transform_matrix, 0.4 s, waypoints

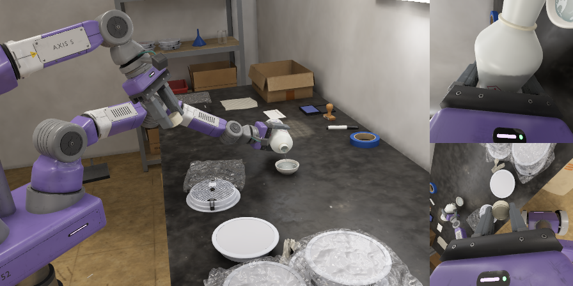R 421 225 400, 30 30 -91, 9 -95 -29, 35. L 344 886 81, 48 82 -31, -29 -19 -94, 80. Camera 1027 -397 699, -57 72 -40, 80 59 -8
right matrix: 0.951 0.087 0.296 0.421 -0.007 -0.953 0.303 0.225 0.308 -0.290 -0.906 0.400; gripper: 0.035
left matrix: 0.831 -0.289 0.475 0.344 -0.536 -0.188 0.823 0.886 -0.148 -0.939 -0.311 0.081; gripper: 0.080

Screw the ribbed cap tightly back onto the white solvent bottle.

right matrix: 0.953 0.085 0.289 0.421 -0.003 -0.957 0.291 0.225 0.302 -0.278 -0.912 0.401; gripper: 0.026
left matrix: 0.854 -0.220 0.472 0.340 -0.515 -0.227 0.827 0.885 -0.074 -0.949 -0.307 0.079; gripper: 0.074
